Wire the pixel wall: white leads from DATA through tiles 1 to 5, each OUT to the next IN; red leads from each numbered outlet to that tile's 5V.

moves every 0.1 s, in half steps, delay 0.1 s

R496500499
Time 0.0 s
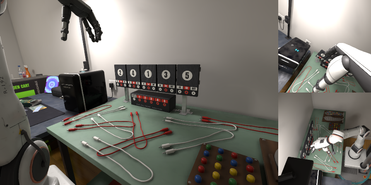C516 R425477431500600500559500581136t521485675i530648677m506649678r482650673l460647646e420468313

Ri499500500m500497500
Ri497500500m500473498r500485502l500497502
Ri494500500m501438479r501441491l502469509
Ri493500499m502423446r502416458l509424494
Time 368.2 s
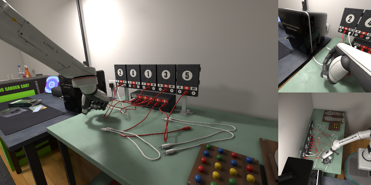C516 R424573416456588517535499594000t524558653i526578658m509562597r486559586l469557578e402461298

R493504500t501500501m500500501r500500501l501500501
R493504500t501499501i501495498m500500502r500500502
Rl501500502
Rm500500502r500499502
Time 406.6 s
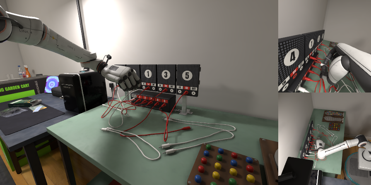C516 R489548425546586520576473441000t526553655i526579657m509564589r485561579l469560572e405480333

R516510526
R506504512
Rt501507497
Rt501504498i501496498
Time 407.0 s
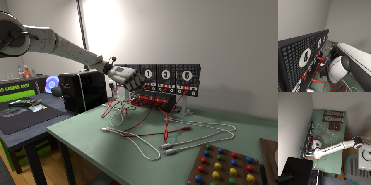C516 R495552433547586521576473441000t526553655i526579657m509564589r485561579l469560572e408486339

Ri501497499m500500501r500500501l501500501
Rm500500502l501499501
Ri500497499
Rm500499502r500500501l501499501
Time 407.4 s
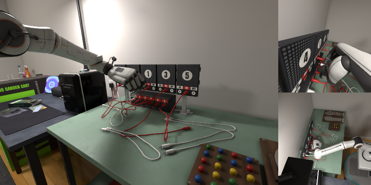C516 R495552433547586521576473441000t526553655i526579657m509564589r485561580l469559573e408485339

R496500502
hold
hold
hold
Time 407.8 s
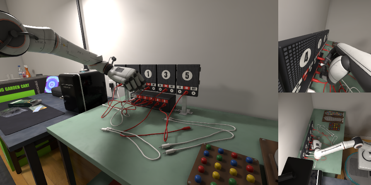C516 R494551433547586521576473442000t526553655i526579657m509563591r486561581l469559574e407486339

R500498503498498506500
R504498508497496510500
R506496509499496512500i501496498
R506498509499498512500
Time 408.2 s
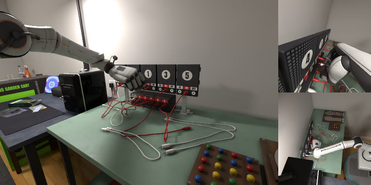C516 R495551434543588521578475443000t526553655i526579657m509563591r486561581l469559574e408486339

R504496505500498507500
R499500502
hold
hold
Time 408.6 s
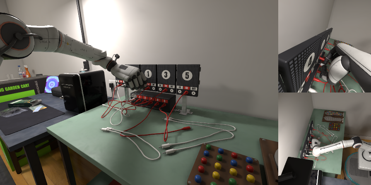C516 R496551435538590521580479444000t526553655i526579657m509563591r486561581l469559574e410487339

R500502500
R502502501498500499500
R502502504
R503500507
hold
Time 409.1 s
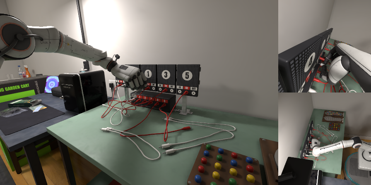C516 R496551435538590521580479444000t526553655i526579657m509563591r486561581l469559574e410488340

R499496504501502498500
hold
R499498502
R499500502
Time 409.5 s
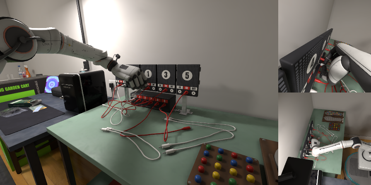C516 R497551436539590520580479443000t526553655i526579657m509563591r486561581l469559574e410489341

hold
hold
hold
hold
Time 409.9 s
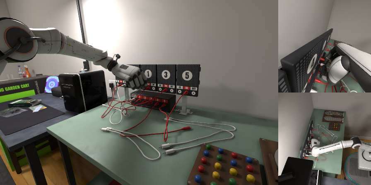C516 R497551436539590520580479443000t526553655i526579657m509563591r486560581l469559574e410489341

hold
Rt501506497i501494497m500500501r500499501l501500501
Rt501509495i501491495
Rt501510495m500501499r500500499l500500499
R499500502i502490495m500501498r500501498
Rl500501498
R499500502t502510495r500501498
R499498504
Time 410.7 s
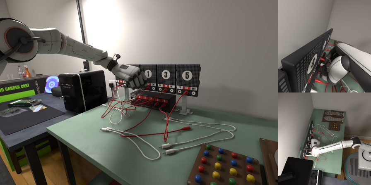C516 R497551436539590520580479443000t526553654i526579657m509564590r486560581l469559573e410489341

hold
R499500504t502513494i502488494m500500499
R500500503t503515493i503486493
R500500503t503517491i503484491
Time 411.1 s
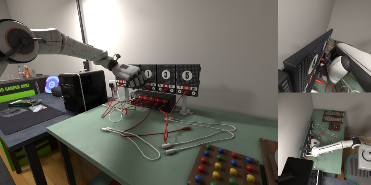C516 R497550437539590520580479443000t526553655i526579657m509564590r486561579l469559572e411490342

R499500504t503519490i503482490
R501500506t504521488i504481488
Rt504522488i504479487
Rt504521488i501478485
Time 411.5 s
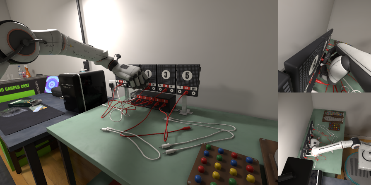C516 R498550437539590520579478443000t526555655i530580658m509564589r486561579l469559572e411490342

Rt505519489i503480487
Rt504515491i503484490m500501498r499501499l500501499
Rt504511494i503488493r499502498
Rt504509495i502490494r499501499
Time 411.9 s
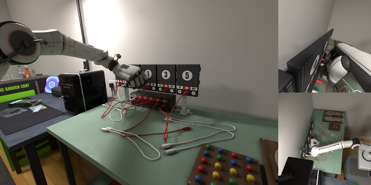C516 R498550437539590520580479443000t525554655i526579657m509564589r486561579l469560572e411491342

Rm500500501
R499498502t503511495i502489494l501499501
Rt503510495i502490495
Rt503512494i502489494m500499501r500500501
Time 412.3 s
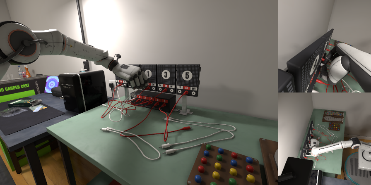C516 R498550437539590520580479444000t526554655i526579657m509565588r485562578l468560571e411491342

Rt504518490i503483490
R499498504t504521488i504480488
R500498507t505524486i504477485
R502498511t505526484i503474482
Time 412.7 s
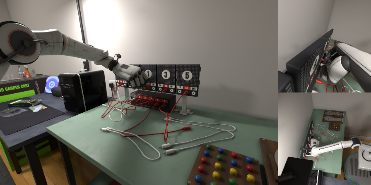C516 R498550437539590520579479443000t525554655i528579658m509564589r485562579l468560572e411491342

R502500511t507527483i505473481
R503498512
R503498512i506474482
R505496513
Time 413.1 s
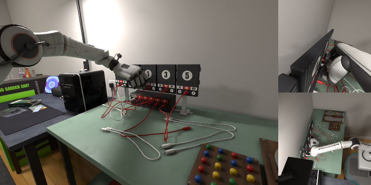C516 R499550438539590520579479443000t525554655i526579657m509564589r485562579l468560572e412493344

hold
hold
R500496507
R499496509
R499496512
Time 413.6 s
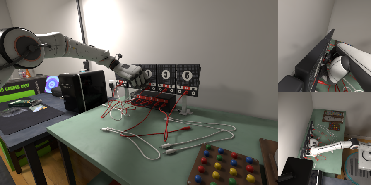C516 R499550439539590520579479443000t525554655i526579657m509564589r485562579l468560572e412494344

R501494513
Rt504527483
R501494513
hold
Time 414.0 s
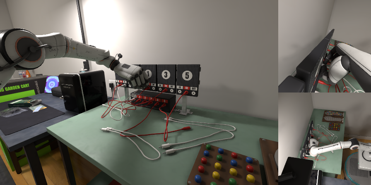C516 R499550440539590520579479443000t524554655i526580658m509564589r485562579l468560572e412494345

hold
hold
R498498506
R496498502
R496500499
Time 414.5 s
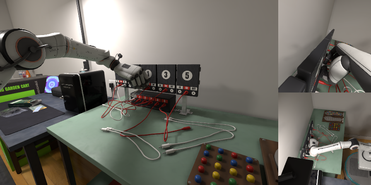C516 R499550440539590520579479443000t523555655i526580658m509564589r485562579l468560572e412494345

R494502498
R497502500
R499502504
hold
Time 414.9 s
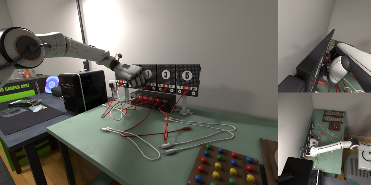C516 R500550440539590521579479443000t523554655i526579658m509564589r485562579l468560572e412493344

hold
Rt504521488i505479486
Rt501507496i501492496
Rt500499500i500501500
Rt500498500
Rt500498500i499502500
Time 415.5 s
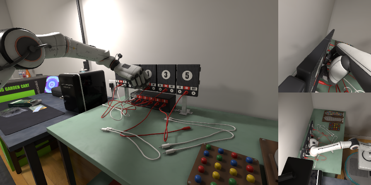C516 R500550440539590521580479443000t523554655i526580658m509564589r485562579l468560572e412494345

Rt500497500i499503500
Rt500496500i499506500m500499503r500499502l500499502
Rt501497500i500505499m500499508r500500505
Ri500502499m500497510r500499506l501497507
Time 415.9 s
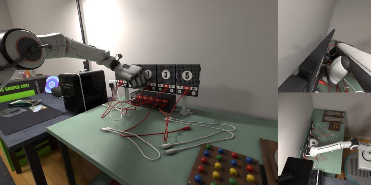C516 R500550440539590520580479443003t523550655i525585658m509563591r485561581l468559573e412494345

Rt501499500i500499499m500499510r500497509l502496506
Rm500500508r500497507l501498507
Rr500499503l501499505
Rm499500503r500500503l501501504
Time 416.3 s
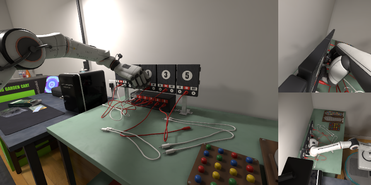C516 R500550440539590520580479443004t524549655i525585657m509561603r486558590l469555581e412494345

Rm499500502l501500503
hold
R496496499r500499502
R493492495
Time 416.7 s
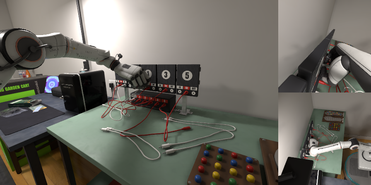C516 R500550440539590520580479443004t524549655i525585657m509561605r486558592l470555584e412494345

R487484488
R482476480
R474468471498498499500
R466468466498494496500
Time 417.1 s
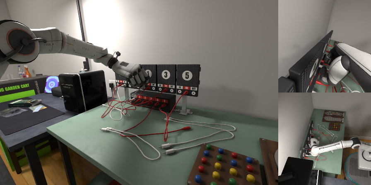C516 R497546437539590521580478444004t524549655i525585657m509561605r486557594l470555585e411490342

R458470470496484492500
R452476478495472487500
R447486492494460484500i501499500
R443494504496454482500
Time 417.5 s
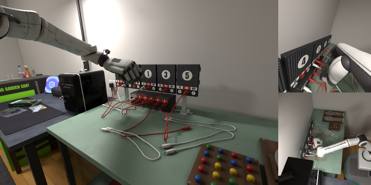C516 R488540431542587525586471458004t524549655i525585657m509561605r486557594l470555585e405477330

R441500507499450484500
R439504506503446490500
R439506506505446493500i499500500
R438508507506446499500
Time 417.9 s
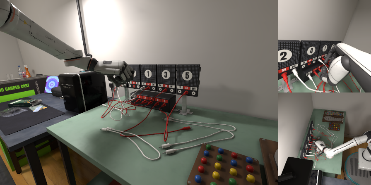C516 R475540434538583541592461493003t524549655i526585657m508561605r486557594l470555585e399466314

R434512509505446503500
R434514509506446509500
R432520513503446512500
R432522513501448516500
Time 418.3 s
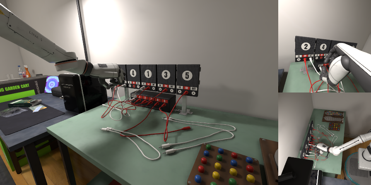C516 R460543436516582555589463529004t524549655i525585657m508561605r486557594l470555585e396461300

R431528514498448520500
R434528517496450522500
R436530521491452523500
R436536521486452522500
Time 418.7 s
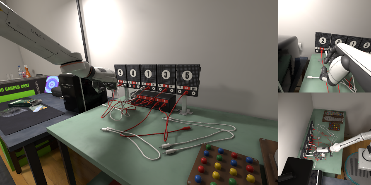C516 R443549439483583552576477561004t524549655i525585657m508561605r486557594l470555585e398460297

R443540521480456520500i500499500
R454540523480462518500
R474548526485472514500
R496550529491484509500i501500500
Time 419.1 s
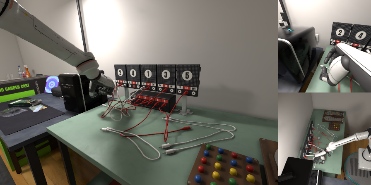C516 R431558441460585534558495582003t524549655i525585657m508561605r486557594l470555585e403463306

R513550534497492505500
R520546534
R519536526
R513522519i499500500
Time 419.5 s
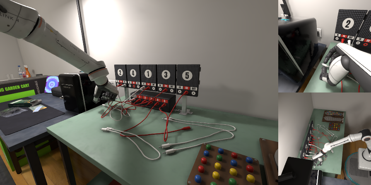C516 R432570447453585525550502587003t524549655i526585657m508561605r486557594l470555585e409469317

R507510510
R502506504501502498500
R499500502
hold
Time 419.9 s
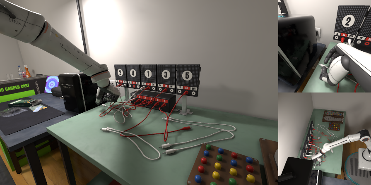C516 R434572449454585527551500586004t524549655i526585657m508561605r486557594l470555585e410471320

hold
R500508507500504500500
R502518514500510500500
R500528517500512500500
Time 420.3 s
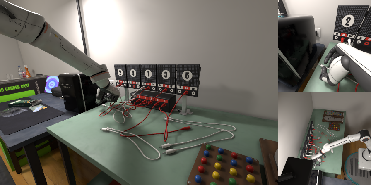C516 R434573450455585528553500585004t524549655i526585657m508561605r486557594l470555585e410471320

R498530516501510498500
R497532510
R498528506
R498520503500502500500
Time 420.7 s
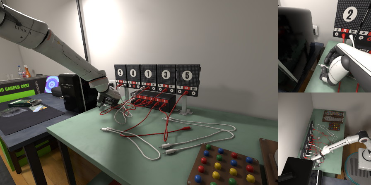C516 R434578453457585531557500582004t524549655i526585657m508561605r486557594l470555585e410474324

R497514500
hold
hold
Rr500499500
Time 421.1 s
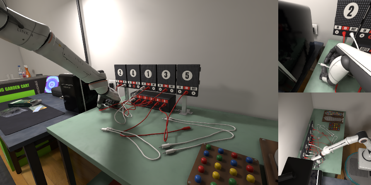C516 R435581453457585531558499581003t524549654i526585657m508561605r486557594l470555585e410474325

hold
Rt500502500i500497499
Rt500504500i500494499
Ri500495500r500501500
Rt500504500i501495500
Rt499499500i500499499
